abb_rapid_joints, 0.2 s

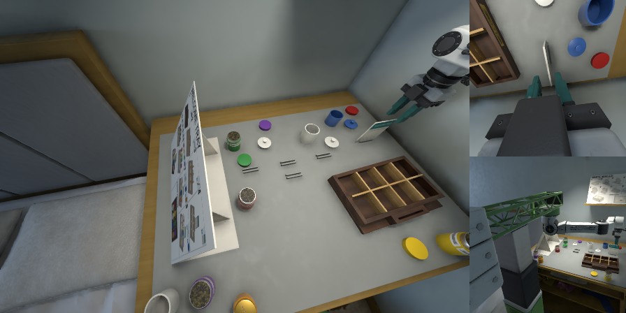R joints 73 87 -95 71 89 -85 -93, 794 -458 151, -1 0 -100, 100 1 -1, 30. Torso joints 429. Base. Head -12 58. Camera 510 181 536, 52 -11 -85, -21 -98 0
MoveAbsJ [73.3,87.0,-94.9,71.0,89.0,-84.7,-92.6], vmax, fine, tool0;
g_MoveTo 30.0;
Set_torso [429.4];
Set_base [0.0,0.0,0.0];
Set_head [-11.9,58.0];

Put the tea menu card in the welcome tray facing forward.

MoveAbsJ [72.4,85.1,-95.5,69.1,87.5,-83.4,-93.4], vmax, fine, tool0;
Set_base [0.1,0.0,0.0];
